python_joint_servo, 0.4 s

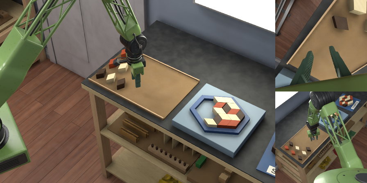R joints -6 42 120 0 17 16, 737 68 86, 1 0 -100, 17 99 0, 45. Torso joints 708. Base. Camera 121 -1264 1485, 30 64 -70, 89 -46 -4
arm.servo_j([-0.100, 0.730, 2.102, -0.003, 0.303, 0.272])
arm.gripper.move(0.045)
torso.move(0.708)
base.move(0.000, 0.000, 0.000)

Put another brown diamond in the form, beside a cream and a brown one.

arm.servo_j([-0.218, 0.758, 2.158, -0.009, 0.225, 0.296])
